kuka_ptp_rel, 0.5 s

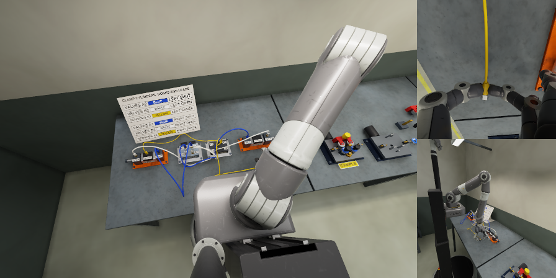R joints 40 52 -3 140 18 -21 -42, 272 -242 60, 0 -16 -99, 99 -12 2, 6, tips 0 -17 157, 30 108 169, 0 12 159, -30 102 174. Torso joints 982. Base. Head -7 62. Camera 5 148 982, 47 -6 -88, -13 -99 0

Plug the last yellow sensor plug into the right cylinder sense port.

PTP_REL {A1 11.16, A2 -19.26, A3 6.92, A4 -4.02, A5 -12.06, A6 39.04, A7 -17.23}
GRIP(0.0)
SET_index({index_x 0.0, index_y -9.7, index_z 5.1})
SET_torso({t1 0.9})
